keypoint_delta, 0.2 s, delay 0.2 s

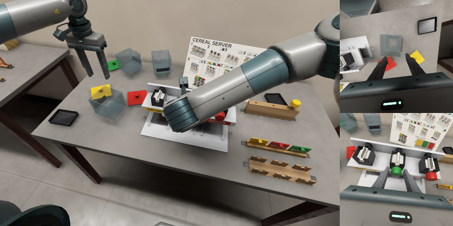R 67 474 433, 16 70 69, 98 0 -22, 52. L -298 407 578, 0 100 0, -97 0 23, 66. Base. Camera 640, 0 75 66, 100 0 0

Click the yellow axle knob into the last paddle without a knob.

R504476436507505496508493502 L500500500 B500500500
